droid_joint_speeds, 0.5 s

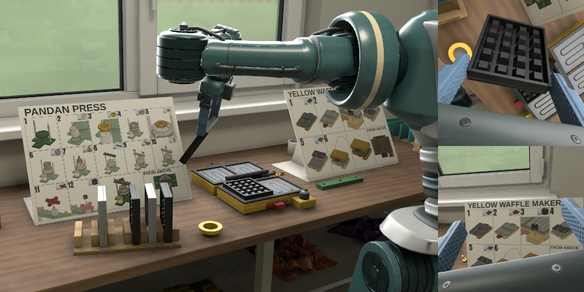R joints 19 76 -23 136 14 -26 -123, 488 -221 393, 89 44 -7, 45 -88 13, 110. L joints 69 94 -68 125 79 -82 -86, 364 423 254, 23 11 -97, 86 -49 15, 92. Torso joints 470. Base. Camera -841 688 563, 93 -23 -29, -23 -97 3

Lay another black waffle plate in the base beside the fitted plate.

[-0.02, 0.00, 0.01, 0.00, -0.02, 0.00, 0.01, 0.00, 0.09, -0.80, -0.12, -0.01, -0.25, -0.36, 0.03, 0.26, 0.004, 0.000, 0.000, 0.000]
